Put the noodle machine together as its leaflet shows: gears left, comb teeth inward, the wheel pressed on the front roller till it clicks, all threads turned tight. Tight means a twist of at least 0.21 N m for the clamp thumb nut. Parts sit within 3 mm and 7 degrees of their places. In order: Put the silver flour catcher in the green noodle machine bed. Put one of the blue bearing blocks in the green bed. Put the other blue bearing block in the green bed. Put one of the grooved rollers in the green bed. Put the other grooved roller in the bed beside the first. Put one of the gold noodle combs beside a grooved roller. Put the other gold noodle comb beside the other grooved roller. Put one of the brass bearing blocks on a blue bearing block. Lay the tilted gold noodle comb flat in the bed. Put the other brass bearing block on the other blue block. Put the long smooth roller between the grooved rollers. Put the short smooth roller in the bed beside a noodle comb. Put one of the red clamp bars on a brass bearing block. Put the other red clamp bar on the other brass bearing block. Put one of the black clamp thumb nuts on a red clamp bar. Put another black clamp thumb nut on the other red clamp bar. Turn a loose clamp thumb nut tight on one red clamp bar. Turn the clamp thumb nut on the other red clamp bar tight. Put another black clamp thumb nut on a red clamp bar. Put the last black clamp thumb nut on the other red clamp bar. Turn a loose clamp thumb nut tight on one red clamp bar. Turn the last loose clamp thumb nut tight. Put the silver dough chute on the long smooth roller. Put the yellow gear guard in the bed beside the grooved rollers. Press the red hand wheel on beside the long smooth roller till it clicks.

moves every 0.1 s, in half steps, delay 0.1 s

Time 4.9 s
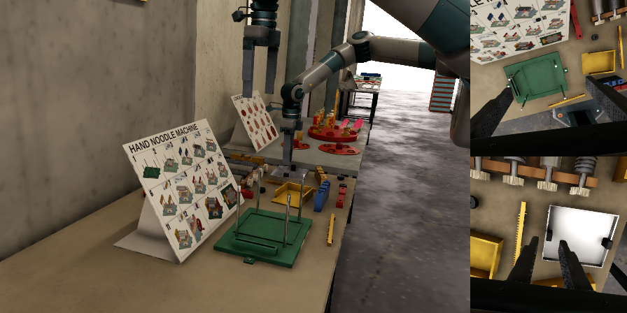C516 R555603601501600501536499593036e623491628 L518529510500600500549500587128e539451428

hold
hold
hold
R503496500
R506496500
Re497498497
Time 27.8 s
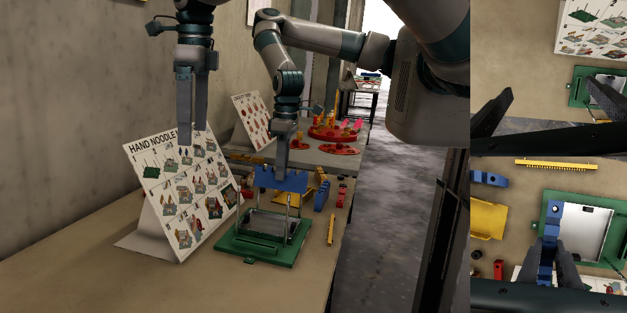C516 R537590509500600500463501407022e528481582 L481543436500600500513500599128e540462376

R503578503e491564492
R504552501e495546490
R503534503e497528497
R503518503
hold
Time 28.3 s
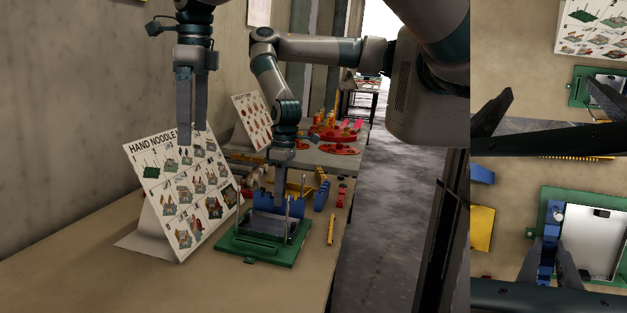C516 R537608509500600500463501407022e526495579 L481543436500600500513500599128e540462376

hold
hold
R502496501
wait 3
R502498501500500500516 L503496503500500500460
L503496503500500500460
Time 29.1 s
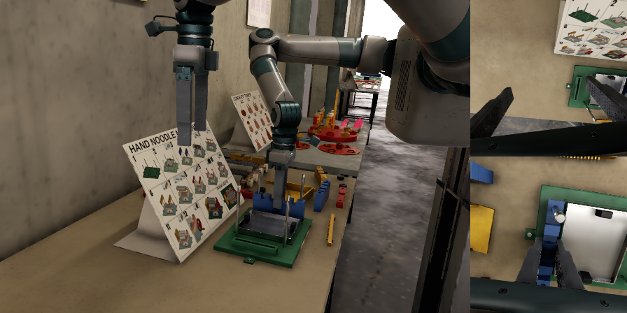C516 R537609509500600500463500407022e526496579 L481543436500600500513500599128e540462376

L503498503500500500460
L503498503500500500460
L503498503500500500460
L502498501500500500485
hold
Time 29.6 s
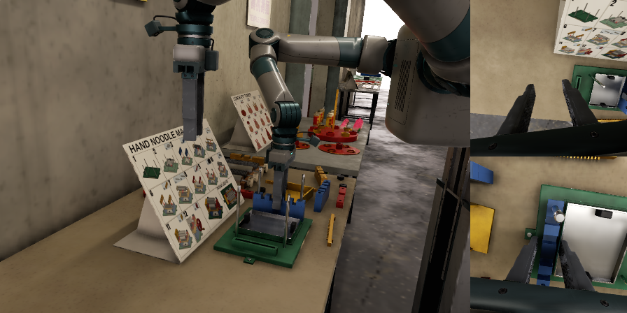C516 R537609509500600501463501407038e526496579 L481543436501600500513500599044e540462376

hold
R504488501 L512500510500504500500
R504464501 L531510532502514501500
R501440514 L554524557503528500500
R495426549e518438558 L577538585506540500500e483506517
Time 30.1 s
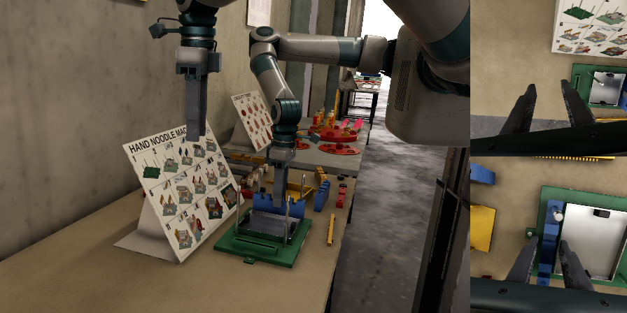C516 R537606509500600500463501407038e526494579 L483545439500600501517499599044e540462376

R491424587e531430596 L593546604506548500500
R487428619e547432623 L602550614506552500500
R486434636e561438637 L604550616507554498500
R483438642500500500500e573448639 L604550616508554499500
R482438643e584450638 L603550613508554499500
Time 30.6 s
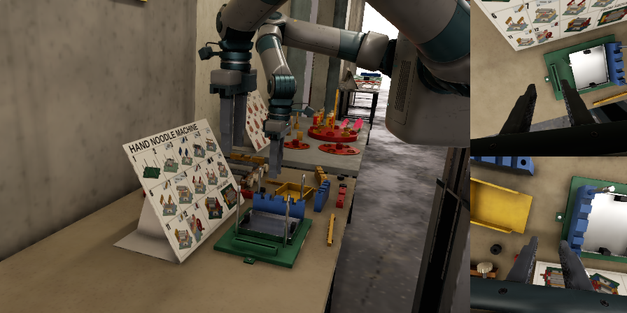C516 R535590530500600500463500407038e534480600 L503555461502600504552496586044e535463382

R483438642e594456633 L603550613510554501500
R483438642e602464627 L603552613508554499500
R483438642e610490629 L603552613510554501500
R483440636e608508617 L603552613510554501500
R487450619e596512596 L603552613510554501500
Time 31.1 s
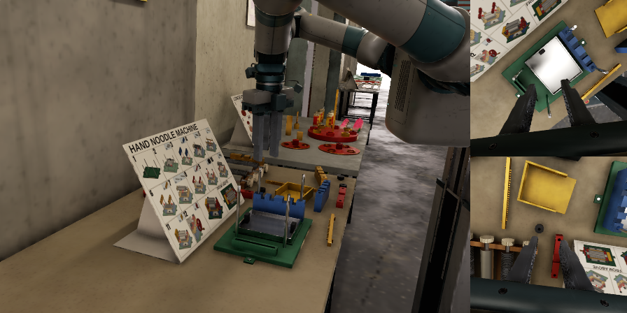C516 R530577561500600500463499407038e555471630 L525567486503600509582492557044e524465400

R491462590e570502560 L603552613511554502500
R494476550 L605552611510554504500
L603552610510554504500
L603552610512554505500
L600552610512554505500
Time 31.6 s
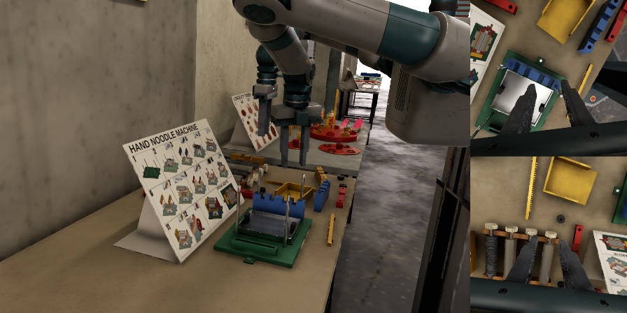C516 R528571576500600500463500407038e570472644 L547579510506599513598492519044e513473429

L602552609512552505500e494558654
R504498498 L602550612512552505500
L603550610513552506500
L597548605512550508500
L585542589510544506500
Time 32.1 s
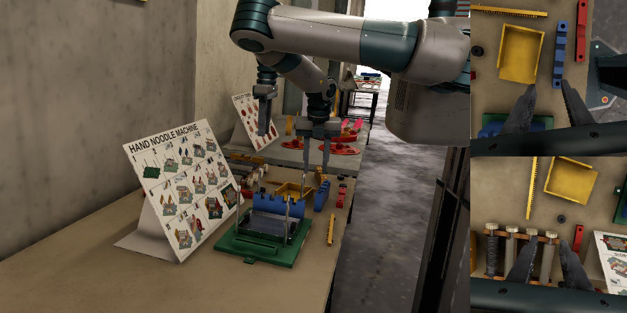C516 R529571576500600500463500407038e570472643 L569590535508598518598496479044e512486463

L564530566509534505500
L538516538
hold
hold
hold
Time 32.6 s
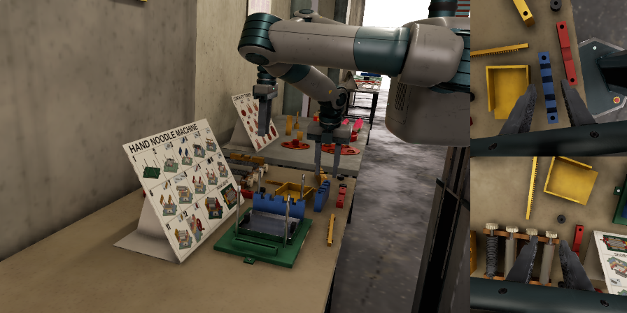C516 R529571576500600500463500407038e569472643 L580596546509597520592500461044e517493482

hold
hold
hold
L501500496
L501500493
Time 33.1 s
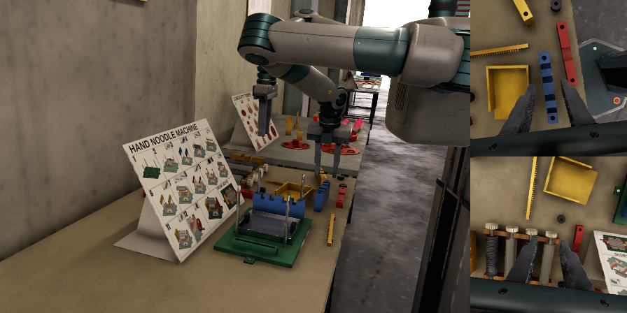C516 R529571576500600500463500407038e570472643 L580596546509597521592500461044e517493482

hold
hold
hold
L500530497
L498562499
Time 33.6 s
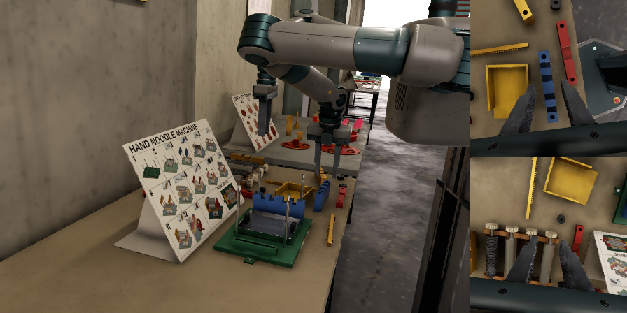C516 R528571576500600500463500407038e570472643 L579596546509597521592500461044e517494481

L498586499
L498586499502502501500e505564510
L500560497e505544507
Le502520501
hold
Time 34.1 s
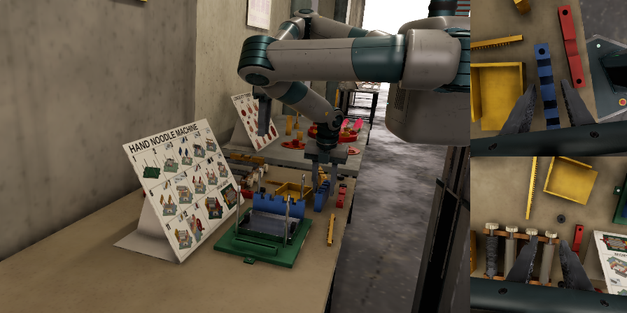C516 R528571576500600500463500407038e569472643 L579612546509597521592500460044e517505483

hold
hold
R501498498500500500513 L501500498500500500460
L501500498500500500460
L501498498500500500462
hold
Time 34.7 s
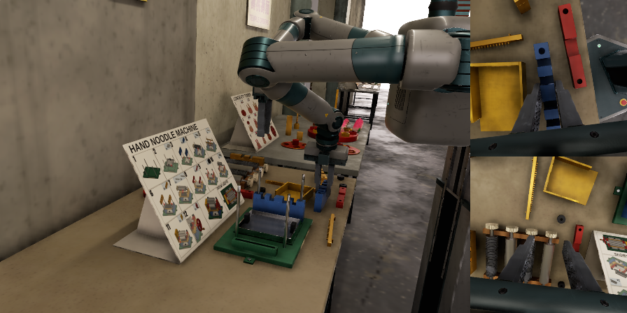C516 R528571576500600500463500407051e570472643 L579612546509597521592500460021e517506482

R502500501 L503494497
R496512520 L503468497499494502500
R486526546 L501434498497488500500
R477542578e539562544 L500392500496474499500
R472554603 L500362497496462499500
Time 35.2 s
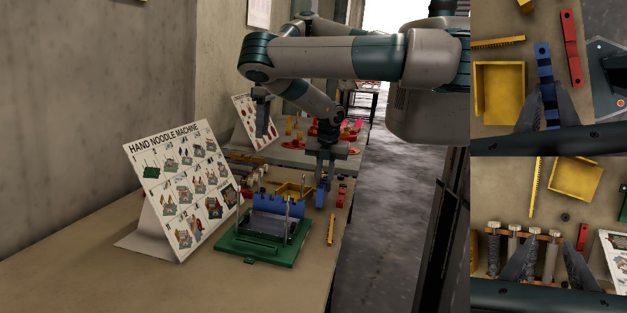C516 R527574581500600500464500407051e571474645 L579606546508598520593500464022e517503483

R470562617 L498348496494454500500
R468562620 L494346489494450500500
R468564617 L479358466494444500500
R466564619e533556526 L459376438496438499500e496402422
R466564619 L437414408497438500500e483426388
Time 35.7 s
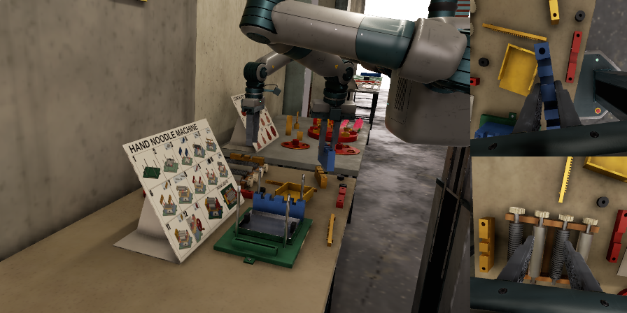C516 R520588607501600499463500407051e581487654 L576575543501598517600499501022e517481479

R466562616 L419450388497440500500e479452365
R471554601 L411478376497444500500e481478354
R476542583 L408488373499448502500e486486342
R487524549 L410494372497450503500e491494336
L411494370499450504500e503498334
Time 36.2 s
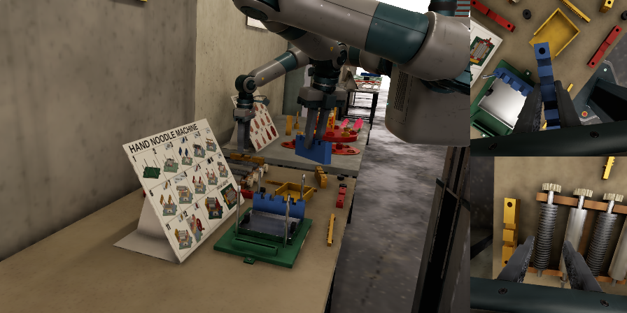C516 R513600629501600500463500407051e585496657 L558567519494599515591500542022e513470451

R500500503 L411496370499448504500e513502332
L411494370502448504500e527504328
R501496498 L410494372502450504500e539508330
L410494372502450504500e550510332
L410494372502450504500e559514340
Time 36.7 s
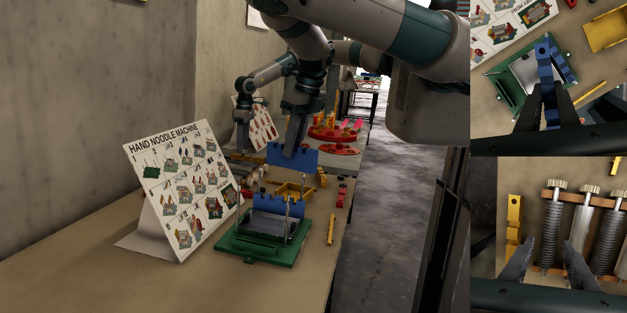C516 R513601631500600500463500407051e585496657 L538566492486598512568501573022e517471413

L413498377503450505500e564520352
L429514399503454505500e551530388
L449530427503460505500e532538430
L474528459502474504500e513528466
L489514482e504514490
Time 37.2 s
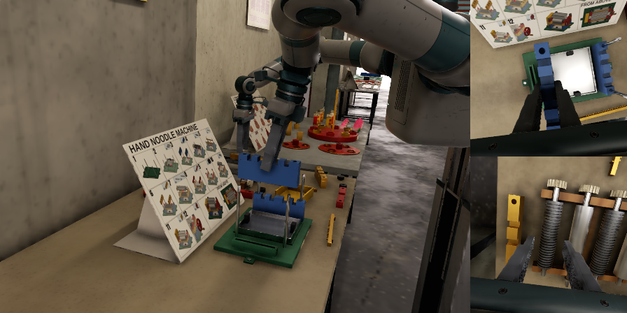C516 R513601631500600500463500407051e585497657 L522570470480598509540500592022e528476385

Le500504500
hold
hold
hold
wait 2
R503496497 L503496500
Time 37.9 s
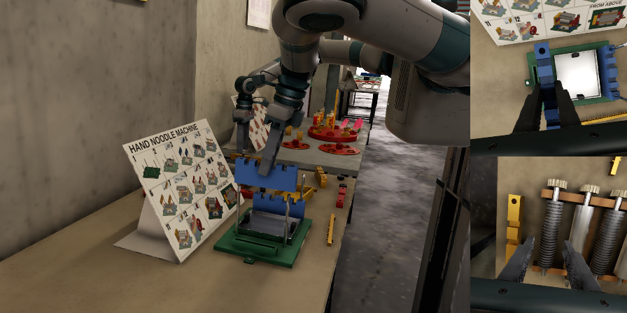C516 R513601631500600500463500407051e585496657 L521571469479597508537500593022e529478383

hold
hold
R501498498
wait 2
R501530498 L501504498
R503562497 L498516499
R503586497 L498528499503500500500
R503584497 L498540499
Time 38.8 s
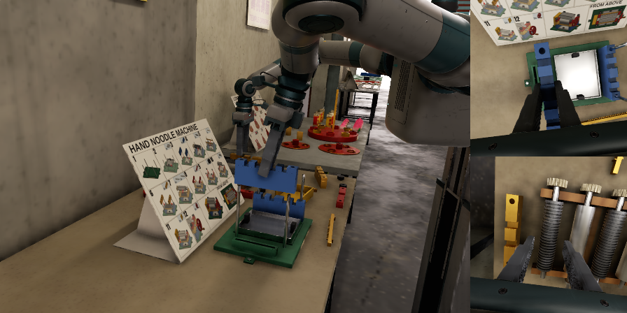C516 R513605630500600500463500407051e584498656 L521572469479597508537500593022e528479383

R501556498 L501568498e487548510
R503526497 L503596497
L504622498
L504626498
L504608498e484582518
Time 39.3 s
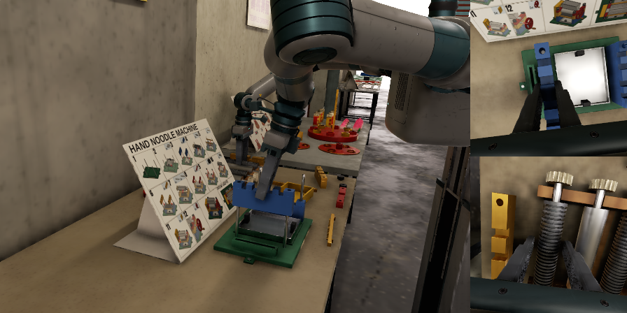C516 R513617630500600500463500407051e581504655 L520589469479597509537499593022e525491385

L501584498e491558516
L504556498e495540512
L504536498
L504520498
L503508497500500500500
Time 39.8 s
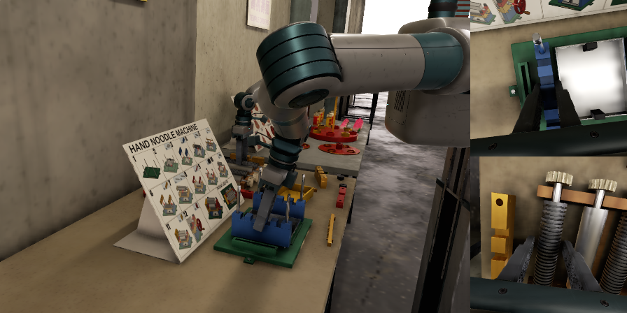C516 R513617630500600500463500407051e581504655 L521608469479597509537499593022e523505387

hold
L501500498
hold
L501496498
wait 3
R501496498500500500460 L501498498500500500516
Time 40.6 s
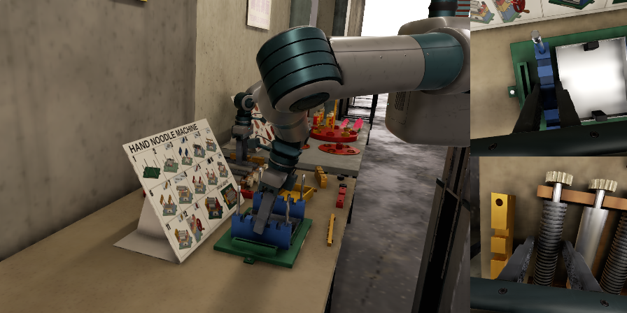C516 R513617630500600500463500407051e581504655 L521609469479597509537499593022e524506387

R501496498500500500460
R501496498500500500460
R501498498
hold
hold
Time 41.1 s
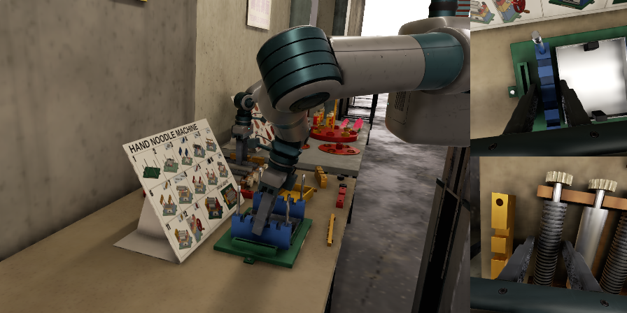C516 R513617630500600500463500407048e581504655 L520609469479597509537499593038e524506387

R501498498500500500490
R501498498502500501490
R501496498500500500490
R501478498 L505478497
R503456497 L511450494
R504422490500492503500 L507422467498500496500
R511396478502480501500 L502408433495500490500
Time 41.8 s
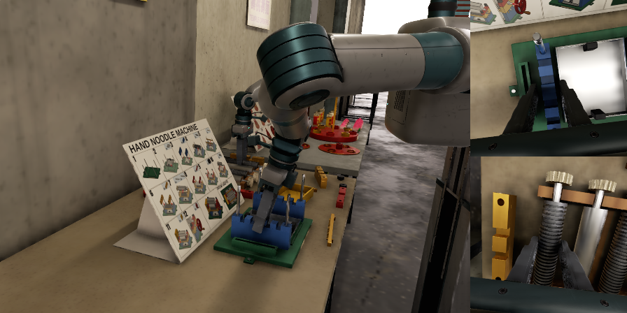C516 R513615630500600500464500407036e582503655 L521606469479597509537499593038e524504386

R522402450500454500500 L495402398493500483500
R531426424500430500500e503468500 L491402379493500481500e589412400
R538452406500412500500e491476495 L489404369491500479500e599426401
R541464401500406500500e484480491 L487406368491500479500e601442410
R541466401498404499500e481484489 L491414382491500479500
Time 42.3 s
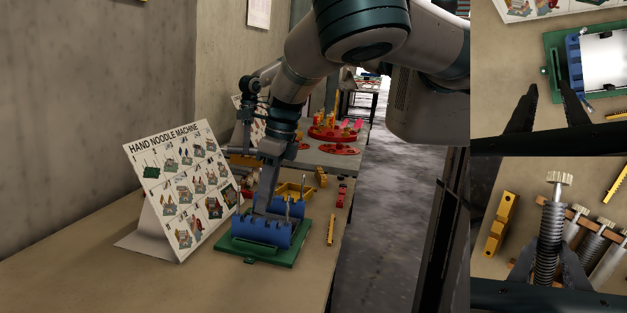C516 R517599619499600500500500400037e586496657 L519585448489599505537500593038e540486367

R544468400498404499500e472484484 L494426400493500483500
R542466402498404499500e472484484 L498450432495500488500
R542466402500404500500e464480480
R542468402500404500500e458482475
R542468402498404499500e452480469
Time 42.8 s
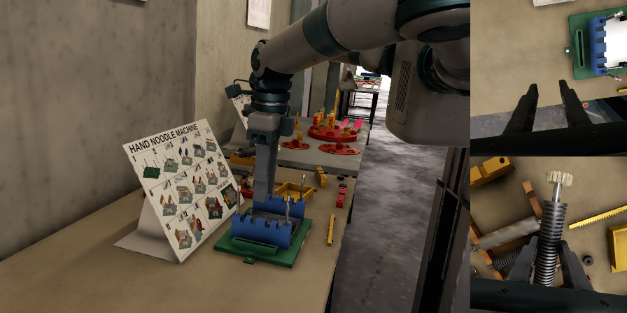C516 R526593598499600500567500426037e581492655 L518571429500600501537499593038e555481355

R540468402498404499500e448480466 L501500498
R538468401498404499500e440478456
R534468400500404500500e432476447
R530468401500404500500e431476443
R522466400500404500500e427474434
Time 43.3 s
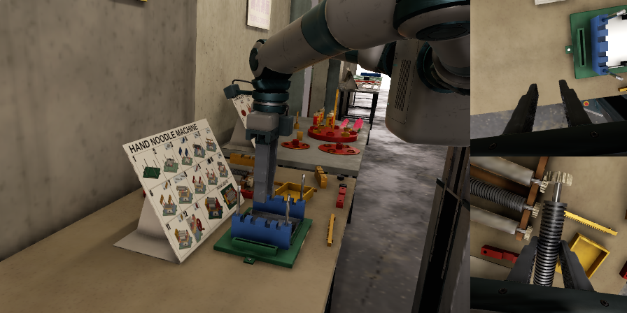C516 R534587576500600500600500491037e569487647 L518571429501600500537500593038e554481356

R517466401500404500500e425474428
R510468400500404500500e423474418
R507468400500404500500e427474416
R501468398498404499500e431472414
R495468398498404499500e433476406
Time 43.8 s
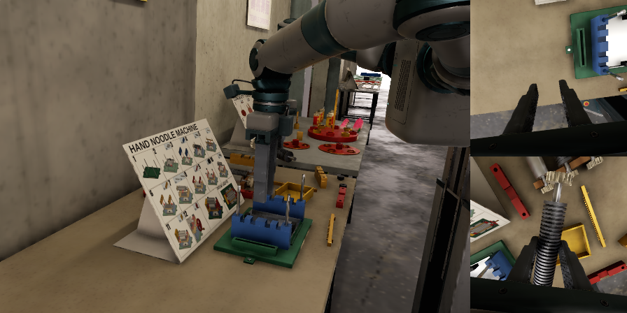C516 R537581555500600500580500560037e553482631 L518571429500600500537500593038e554481356

R490468399500404500500e438478407
R485468398499404502500e443482406
R481468399499404502500e449486403
R480468398499404502500e453488404
R480468398499404502500e459488404
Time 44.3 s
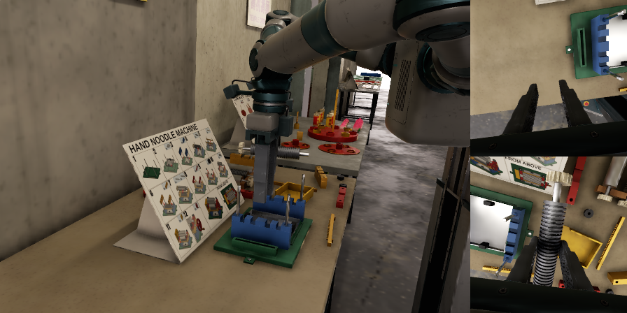C516 R534575532501600500518500598037e540477611 L518571429500600500537500593038e554481356

R480468398499404502500e463492405
R478466399499404502500e468494406
R478466399499404502500e470500406
R478468399499404502500e475500407
R481472399499404502500e478506407
